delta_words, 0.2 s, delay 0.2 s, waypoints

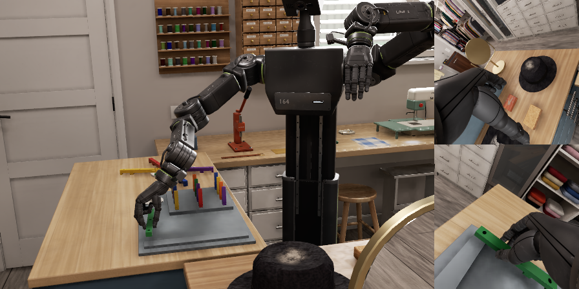R -200 504 1145, 3 98 -21, -98 -1 -18, 11, tips 13 29 106, 18 53 107, 2 52 107, -8 34 56, -18 33 50. L 327 162 1123, 0 100 0, 33 0 94, 81, tips 13 10 103, 18 -89 104, 3 -90 105, -11 -90 102, -24 -88 86. Base. Camera 557, -1 24 97, 100 4 0

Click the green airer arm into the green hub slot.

R left 21 up 69 away 155 tipaway 1 ccw 40 close 11t500513496i500494499m501493497l501500500 L left 1 up 1 away 2 tipaway 0 B500500500
